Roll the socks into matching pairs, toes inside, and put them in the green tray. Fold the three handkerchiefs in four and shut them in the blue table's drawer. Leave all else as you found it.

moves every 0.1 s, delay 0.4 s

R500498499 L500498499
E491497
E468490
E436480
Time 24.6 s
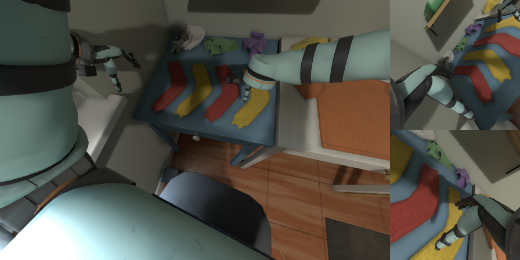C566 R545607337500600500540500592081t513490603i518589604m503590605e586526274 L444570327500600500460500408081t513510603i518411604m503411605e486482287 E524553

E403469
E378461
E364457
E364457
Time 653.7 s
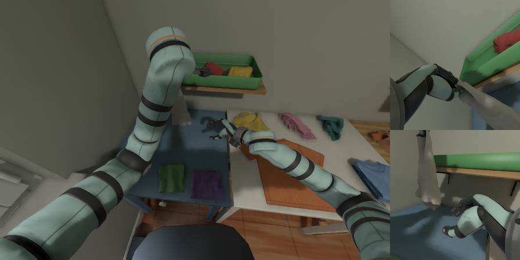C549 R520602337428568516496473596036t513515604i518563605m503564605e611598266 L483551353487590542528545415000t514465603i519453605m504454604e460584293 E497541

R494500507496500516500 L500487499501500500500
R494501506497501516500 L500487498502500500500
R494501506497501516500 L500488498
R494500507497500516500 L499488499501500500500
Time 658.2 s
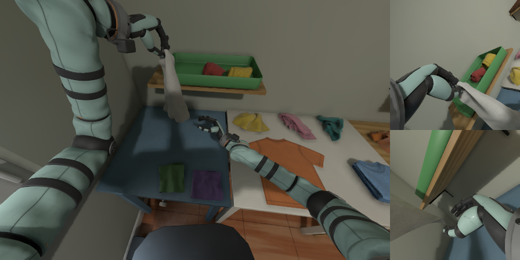C549 R510603350402483512512500599036t513515604i518563605m503564605e599606269 L481532348527587540451549428000t514465603i519453605m504454604e435573299 E497541

hold
hold
hold
L500499498
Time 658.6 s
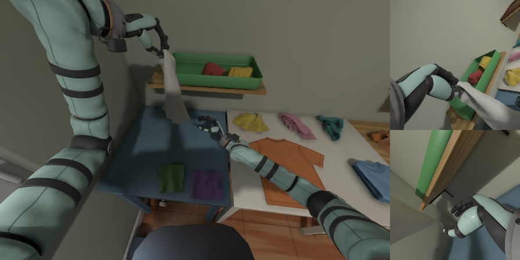C549 R510603350402483512512499599036t513515604i518563605m503564605e599606269 L481532348529587539447549430000t514465603i519453605m504454604e435573299 E497541

hold
L500498498
hold
hold
hold
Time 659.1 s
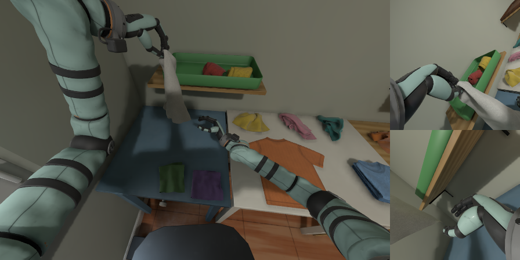C549 R510603350402483512512499599036t513515604i518563605m503564605e599606269 L481532348529587539447549430000t514465603i519453605m504454604e435573299 E497541

hold
hold
hold
hold
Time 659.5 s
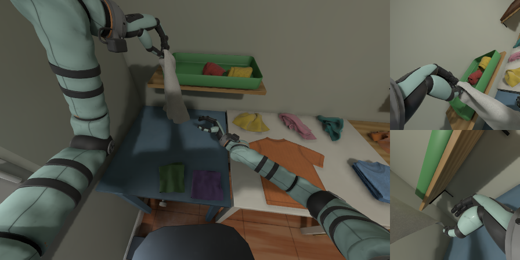C549 R510603350402483512512499599036t513515604i518563605m503564605e599606269 L481532348529587539447549430000t514465603i519453605m504454604e435573299 E497541

hold
R497499501500499501500t500501500i500499500
R493500503500498503500t500502500i500498500m500498500
R490501505500497504500t500505500i500496500
R487501507500496504500t500502500i500498500
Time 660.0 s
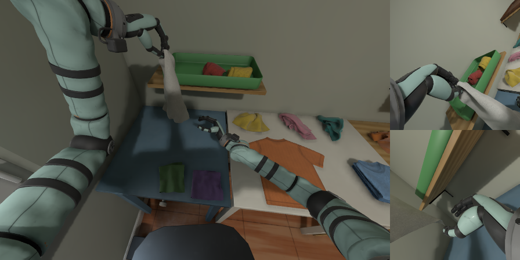C549 R510603350402483512512499599036t513515604i518563605m503564605e599606269 L481532348529587539447549430000t514465603i519453605m504454604e435573299 E497541

R486501507500497504500t500503500i500497500
R487500505500497504500t500508499i500494499m500497500
R488499502500497503500t500501500i500498500m500499500
R489497501500498502500t500505499i500496499m500497500
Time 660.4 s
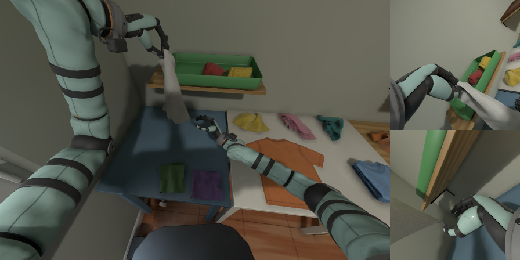C549 R506604353403478507507500600030t513519604i518560605m504562605e596602276 L481532348529587539447549430000t514465603i519453605m504454604e435573299 E497541

R489496500500499501500t500496500i500503500m500499500
R490495500500498501500t500497500
R490495500500498502500t500497501
R490495499
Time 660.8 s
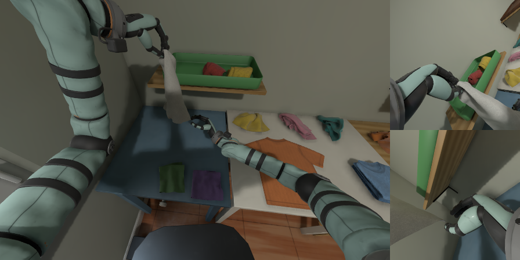C549 R500604354404473503503500600024t513522604i518556605m504560605e592601280 L481532348529587539447549430000t514465603i519453605m504454604e435573299 E497541

R491494499500499501500
R493494499i500501500
R495496499i500500501
R497497499
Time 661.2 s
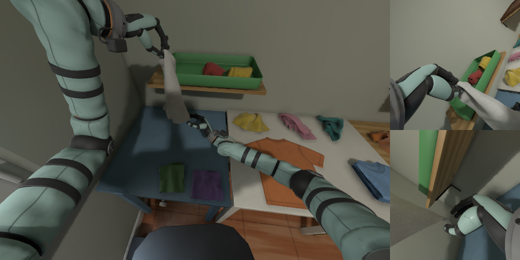C549 R496602355404470501501500600027t513520604i518559605m504559605e589601282 L481532348529587539447549430000t514465603i519453605m504454604e435573299 E497541

Ri500499500
hold
R500498498
hold
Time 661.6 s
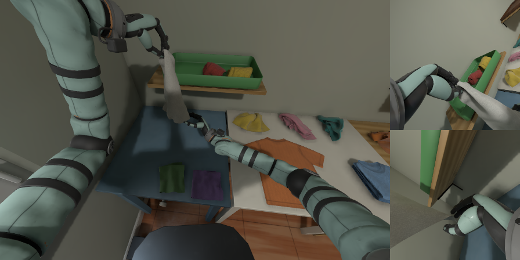C549 R494601355405470500500500600027t513520605i518560606m504559605e587601283 L481532348529587539447549430000t514465603i519453605m504454604e435573299 E497541

Rt500501500i500499500m500499500
R500498499t500505499i500498500
Rt500503500m500498500
R499497499i500499500m500499500
R499496499t500506498i500496499m500498499
R499496499t500504500i500496500m500496500
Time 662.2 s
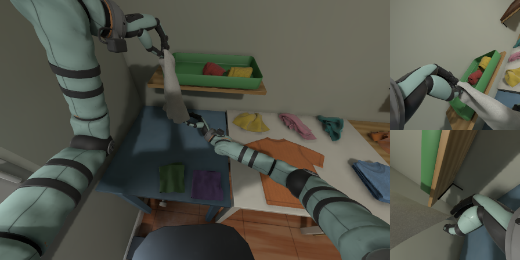C549 R494601355405470500500500600025t513521605i518558605m504558605e587601283 L481532348529587539447549430000t514465603i519453605m504454604e435573299 E497541

R500497499i500496500
Rm500496501
R500498499t500501500m500499500
Rt500508498i500495499m500498499
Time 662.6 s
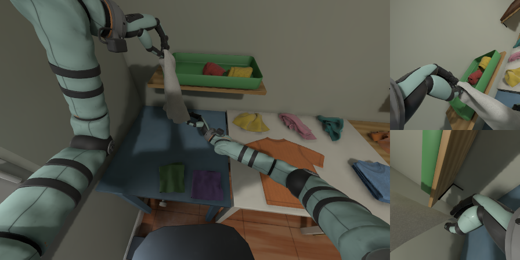C549 R493600355405470500500500600017t513526604i518554605m504556605e587601283 L481532348529587539447549430000t514465603i519453605m504454604e435573299 E497541

Rt499500500i500501500m500499500
Rt500504499i500498500m500498500
Rt500498501i500500501m500499501
Rt500501500i500499500m500499500
Rt501507498i500495498m500498499
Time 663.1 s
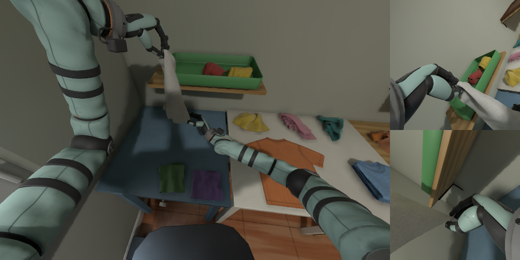C549 R493600355405470500500500600009t513530604i517551605m504553605e587601283 L481532348529587539447549430000t514465603i519453605m504454604e435573299 E497541

Rt500501500i500498500m500499500
Rt500504499i500496499m500498499
Rt499496501i500502501m500500501
Rt500503499i500499499m500498499
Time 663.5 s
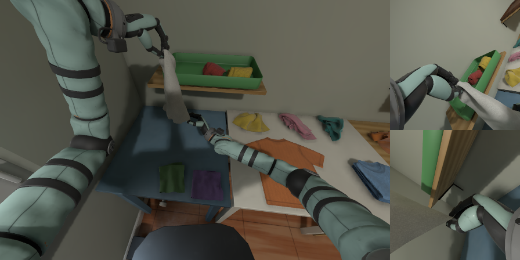C549 R493600355405470500500500600009t513530604i517550605m504551605e587601283 L481532348529587539447549430000t514465603i519453605m504454604e435573299 E497541

Rt500498501i500501501m500499500
Rt500501500i500499500
Rt501506498i500496499m500498499
Rt500498501i500500501m500499501
Rt500501500i500499500m500499500
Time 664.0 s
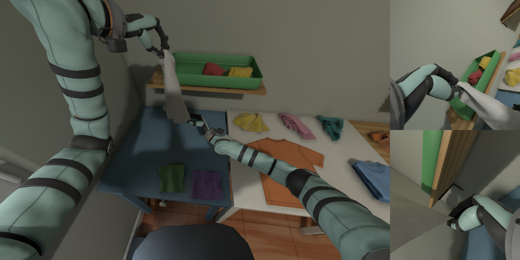C549 R493600355405470500500500600003t513533603i517548605m504549604e587601283 L481532348529587539447549430000t514465603i519453605m504454604e435573299 E497541

Rt500506498i500495498m500498499
Rt501514495i499490496m500495498
hold
hold
hold
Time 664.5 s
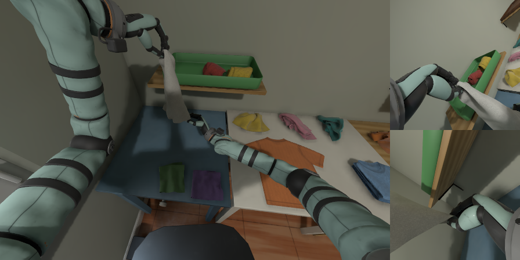C549 R493600355405470500500500600002t513533604i518547605m504548605e587601283 L481532348529587539447549430000t514465603i519453605m504454604e435573299 E497541

hold
Rt502511495i500491496
hold
hold
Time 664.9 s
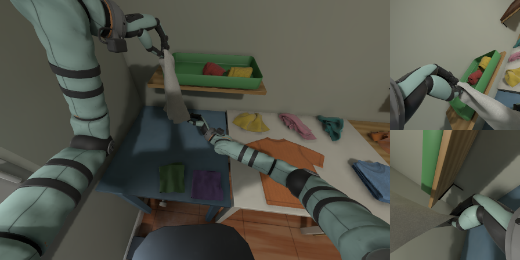C549 R493600355405470500500500600000t513537603i517545604m504545604e587601283 L481532348529587539447549430000t514465603i519453605m504454604e435573299 E497541

hold
hold
hold
hold
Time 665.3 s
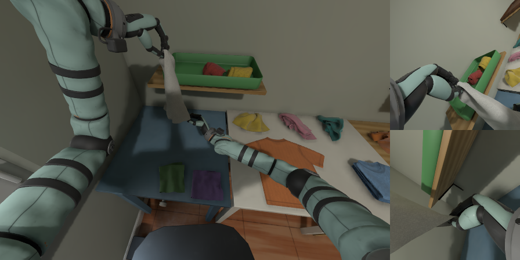C549 R493600355405470500500500600000t513537603i517545604m504545604e587601283 L481532348529587539447549430000t514465603i519453605m504454604e435573299 E497541

Le509503500
Le519505500
Le524505500
hold
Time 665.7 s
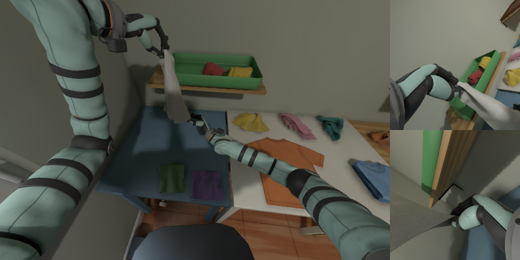C549 R493600355405470500500500600000t513537603i517545604m504545604e587601283 L481532348529587539447549430000t514465603i519453605m504454604e435573299 E497541

hold
hold
hold
hold
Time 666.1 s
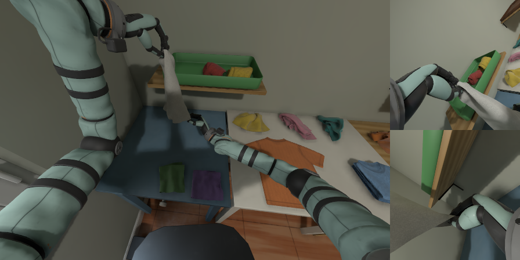C549 R493600355405470500500500600000t513537603i517545604m504545604e587601283 L481532348530587539447549430000t514465603i519453605m504454604e442574299 E497541

hold
R505496498501500498500 L498501499500498500500
R511492496501500495500 L496505499500496500500e494506497
R518487493501501491500 L493510499500494500500e487509496
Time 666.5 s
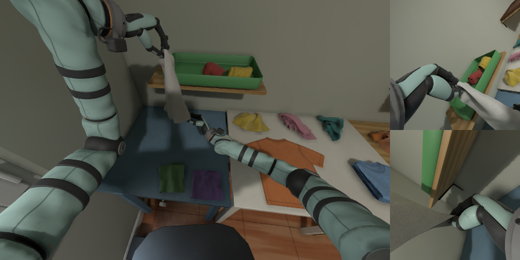C549 R493600355405470500500500600000t513537603i517545604m504545604e587601283 L481532348529587539447549430000t514465603i519453605m504454604e442574299 E497541

R525484492502502488500 L490514499499491500500e489513494
R528481491502503485500 L489517499499489500500
R528479491502502484500 L489519499500488500500
R525479491502502483500i500491497 L489520500499488500500
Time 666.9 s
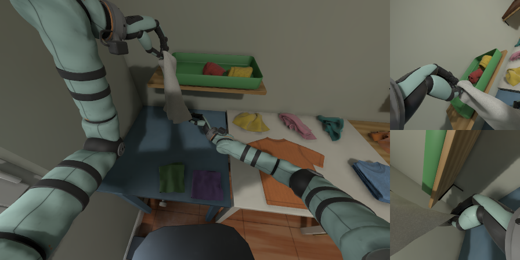C549 R497598354403475501501499600000t513537603i517545604m504545604e593600281 L480534348527587540450549428000t514465603i519453605m504454604e439577298 E497541

R521480493502502483500 L489519500499489501500
R515481495501501485500 L491519500499490501500
R510482495501501486500 L491518500499491500500
R508482495501501485500e513478508 L492518500499492499500
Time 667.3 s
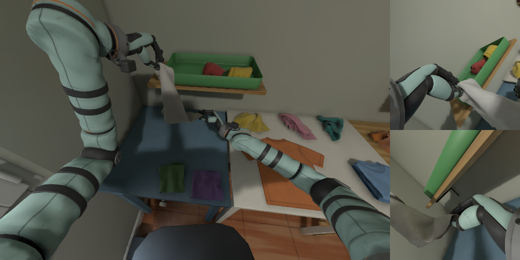C549 R509591351400498504504496600000t513537603i517545604m504545604e604598274 L475543349521588543463548420000t514465603i519453605m504454604e437584294 E497541

R507481496501500485500 L492517500499492499500
R506481496501500485500 L492518500499492499500
R505482495501501485500 L492519499498493499500
R504481495501501485500 L492519499498493498500
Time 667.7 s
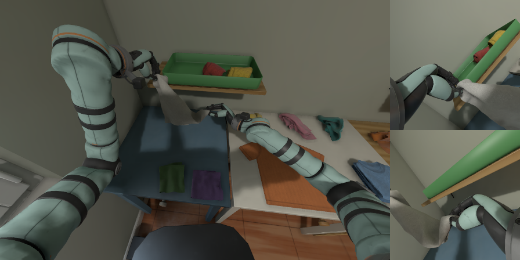C549 R515585349402519507505494600000t513537603i518545605m504545604e609594273 L471551349514588544474547415000t514465603i519453605m504454604e436589291 E497541

R503481496501501485500 L493519499499493498500
R502482496501501485500 L495520500499493498500
R501483496501502484500 L496520500499493497500
R499483497501502484500 L498520499499494497500
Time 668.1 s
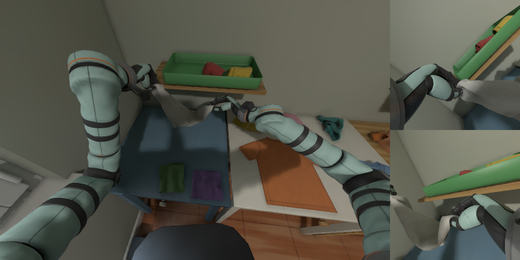C549 R518579348409541508505491599000t513537602i518545605m504545604e614583277 L468560350511589544485545412000t514465603i519453605m504454604e435596287 E497541

R497483498501501485500 L499521498499494497500
R495483498501501484500t501510496 L501524498499493497500
R493482498501502482500 L503525498499493496500
R491482499502502482500 L505527498500493495500e496512484
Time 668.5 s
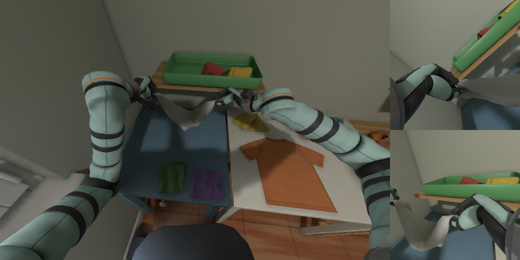C549 R520571347423563512505488599000t513538602i518545605m504545604e615567285 L465570350509589544498544410000t514465603i519453605m504454604e433604280 E497541

R489482499502501482500 L506528498500493495500e493511485
R488483499502501482500m500497499 L506527498500494495500e493509487
R488484500502501483500t501510496 L506526498500494495500e494508488
R490485500502501485500 L506523498500495496500e497507488
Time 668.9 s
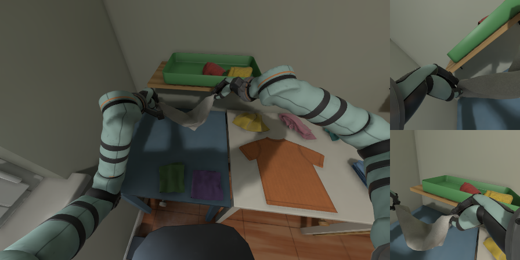C549 R519566346439578514504486599000t513538602i518545605m504545604e611558291 L466580350510590543508543410000t514465603i519453605m504454604e434608274 E497541

R491487499502501487500 L506519498500496496500e500506490
R493491499502501491500 L505513498500497497500
R496494499501500495500 L503508498500498498500
R498496499501500497500 L502503499
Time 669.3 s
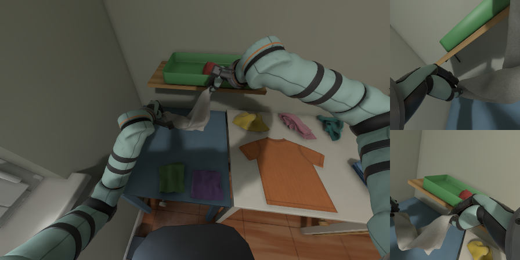C549 R515559347461591517502482598000t513538602i518545605m503545604e601546299 L469592349512589544520542411000t514465603i519453605m504454604e431613268 E497541

hold
R500498499500500500500
hold
hold
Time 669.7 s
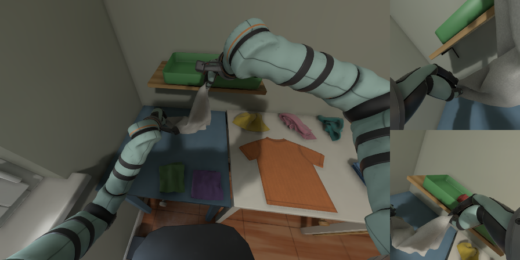C549 R513556347476595520500479598000t513539602i518545605m503545604e594539302 L471600349514588545527541413000t513465603i519453605m504454604e432615264 E497541

hold
hold
hold
hold
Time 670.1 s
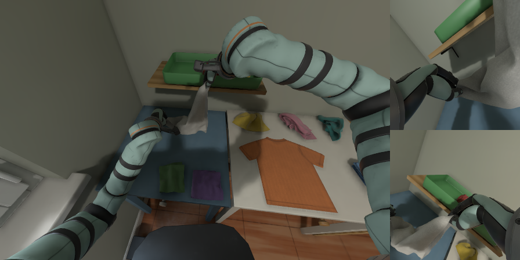C549 R513556347476595520500479598000t513539602i518545605m503545604e594539302 L471600349514588545527540413000t513465603i519453605m504454604e432615264 E497541

hold
hold
hold
hold
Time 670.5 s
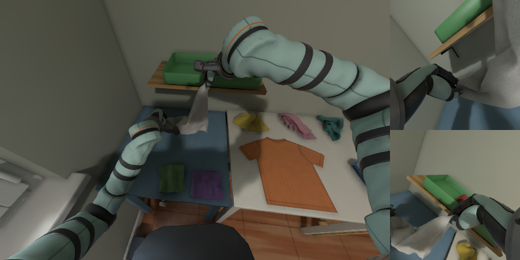C549 R513556347476595520500479598000t513539602i518545605m503545604e594539302 L471600349514588545527541413000t513465603i519453605m504454604e432615264 E497541

hold
hold
hold
hold
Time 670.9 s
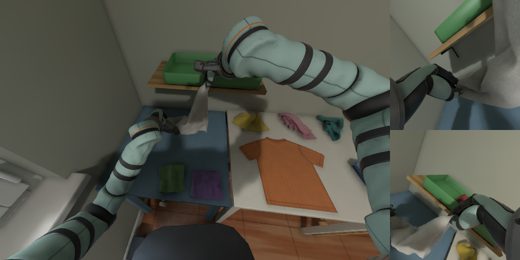C549 R513556347476595520500479598000t513539602i518545605m503545604e594539302 L471600349514588545527541413000t513465603i519453605m504454604e432615264 E497541

L504503498
L508508498
L513513497500499500500e501501498
L518518496e497499501
L520521496500499500500
L521521496500498500500e506502499
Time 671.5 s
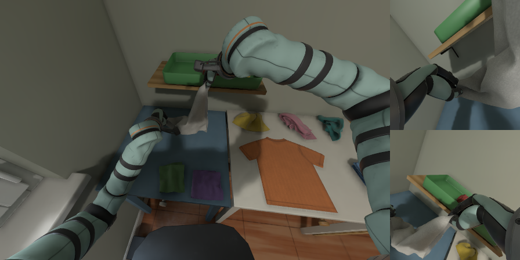C549 R513556347476595520500479598000t513539602i518545605m503545604e594539302 L473601349514588545527541413000t513465603i519453605m504454604e433616263 E497541

L519518497e503499502
L515515497e499497505
L509509498500500499500e498497504
L504503498e500498502
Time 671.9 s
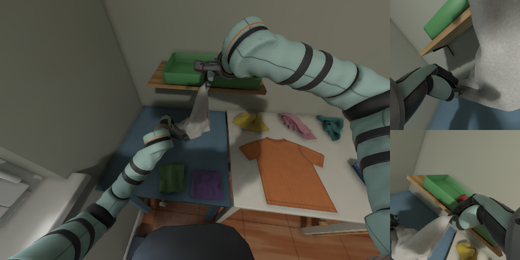C549 R513556347476595520500479598000t513539602i518545605m503545604e594539302 L479608348513588545528541413000t513465603i519453605m504454604e433616263 E497541

L500499498500500500500t501490496i498507497m500503499
Lt500500499i499501499m499499500
Lt499507501i499496500m499495501
L499499498i500496501
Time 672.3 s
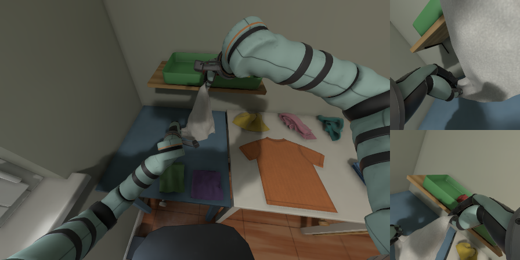C549 R513556347476595520500479598000t513539602i518545605m503545604e594539302 L486616347512588546530541414000t513465603i519453605m504454604e433616264 E497541

L498499498t500512501i500492501m500492500
L498498498t500506501i500496501m500497500
L498498498t500508500i500493500m500493500
L497498497t500502500i500498500m500498500
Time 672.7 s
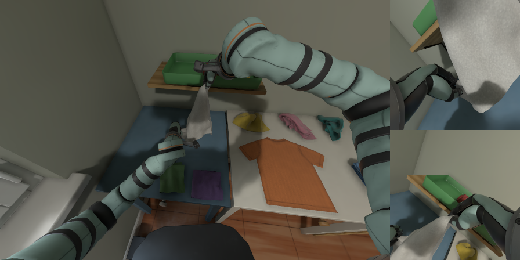C549 R513556347476595520500479598000t513539602i518545605m503545604e594539302 L486616347512588546530541414002t513466603i518453604m503452605e433616264 E497541

L496498495t500506500i500494500m500494500
L494497493501499500500t500502500i500498500m500498500
L489495489t500506500i500494500m500494500
L485494485501499500500t500502500i500498500m500498500
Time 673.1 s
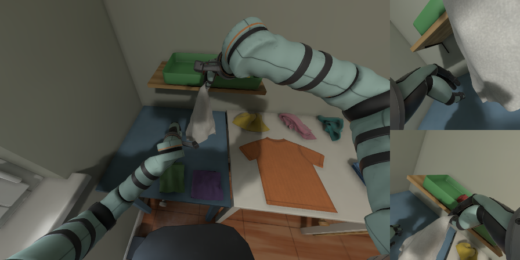C549 R513556347476595520500479598000t513539602i518545605m503545604e594539302 L485616347512588546530541414020t513477604i518445605m503444605e433616263 E497541

L484493483501498501500t500506500i500494500m500494500
L484492483502498501500t500502500i500498500m500498500e489503489
L487494486t500505500i500496500m500496500
L491496491501499500500
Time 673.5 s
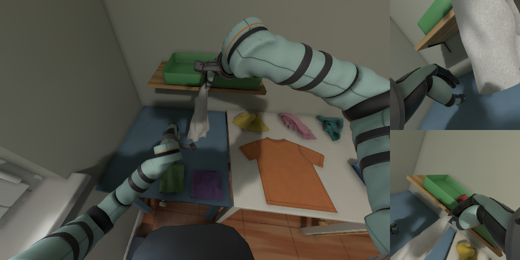C549 R513556347476595520500479598000t513539602i518546605m503545604e594539302 L482615343512588547530542414029t512481604i518440605m503440605e430618258 E497541

L496498495
L499498498
hold
hold
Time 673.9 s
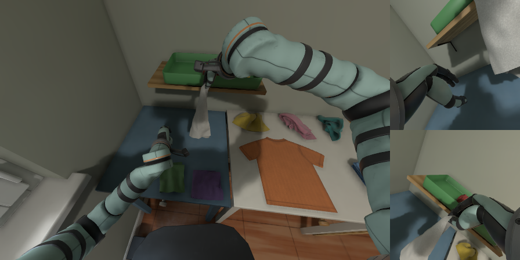C549 R513556347476595520500479598000t513539602i518546605m503545604e594539302 L476613337510587549532543416036t512484604i518437606m503436605e426619255 E497541

hold
hold
hold
hold
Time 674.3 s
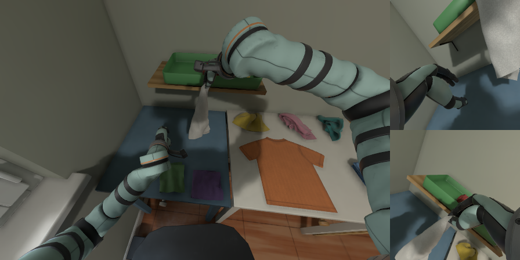C549 R513556347476595520500479598000t513539602i518546605m503545604e594539302 L475612336510587549532544416040t512487604i518435606m503435605e426619254 E497541

hold
hold
hold
hold
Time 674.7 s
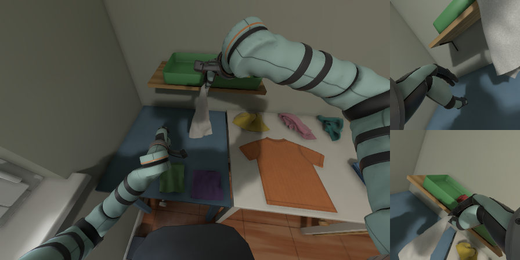C549 R513556347476595520500479598000t513539602i518546605m503545604e594539302 L475612336510587549532544416040t512487604i518435606m503435605e426619254 E497541

hold
hold
hold
hold
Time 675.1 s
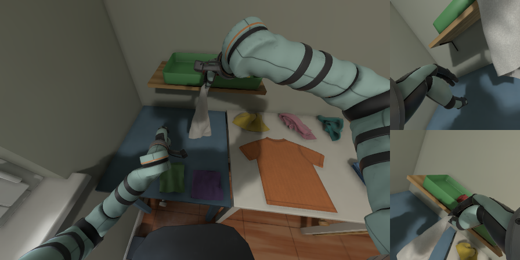C549 R513556347476595520500479598000t513539602i518546605m503545604e594539302 L475612336510587549532544416040t512487604i518435606m503435605e426619254 E497541

hold
hold
hold
hold
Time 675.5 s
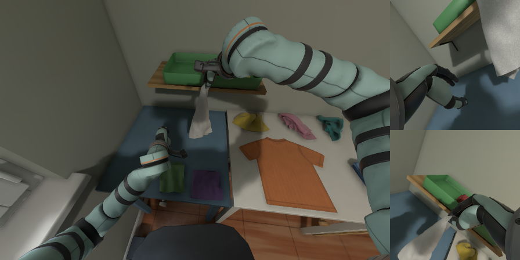C549 R513556347476595520500479598000t513539602i518546605m503545604e594539302 L475612336510587549532544416040t512487604i518435606m503435605e426619254 E497541

hold
hold
hold
hold
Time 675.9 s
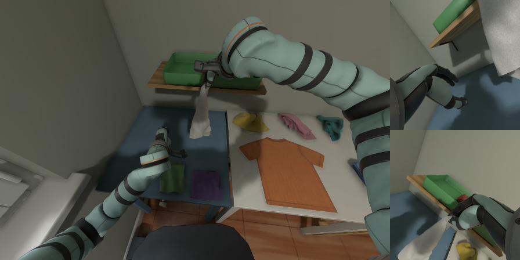C549 R513556347476595520500479598000t513539602i518546605m503545604e594539302 L475612336510587549532544416040t512487604i518435606m503435605e426619254 E497541

hold
hold
hold
hold
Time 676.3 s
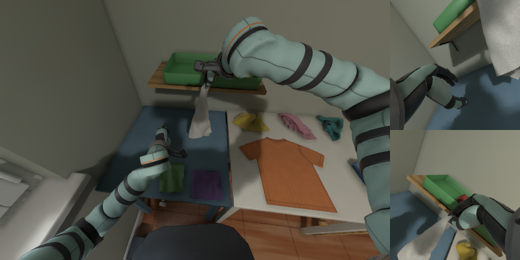C549 R513556347476595520500479598000t513539602i518546605m503545604e594539302 L475612336510587549532544416040t512487604i518435606m503435605e426619254 E497541

hold
hold
hold
hold
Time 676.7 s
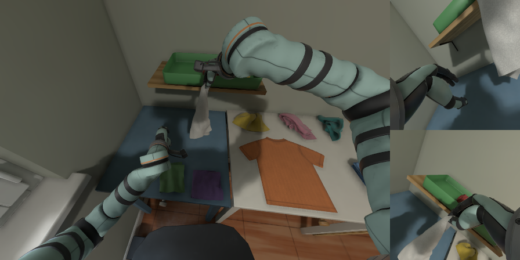C549 R513556347476595520500479598000t513539602i518546605m503545604e594539302 L475612336510587549532544416040t512487604i518435606m503435605e426619254 E497541

hold
hold
hold
hold
